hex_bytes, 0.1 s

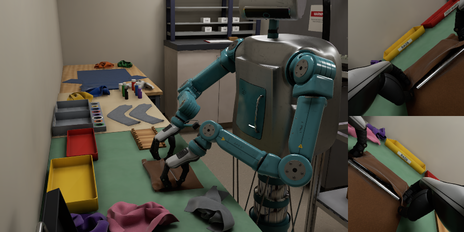R -42 574 1242, -3 99 -10, -96 -5 -27, 17, tips 16 33 123, 21 63 124, 4 67 124. L 1 574 1037, -8 99 7, 96 6 27, 17, tips 16 -33 123, 21 -64 124, 4 -67 124. Base. Camera 589, 0 31 95, 100 0 0

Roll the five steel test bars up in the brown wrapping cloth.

807804803800800800E5F7FC7F080D80080480F8007FB80D800800800800800800CBE7EE88983180079E81B8007D7811800800800
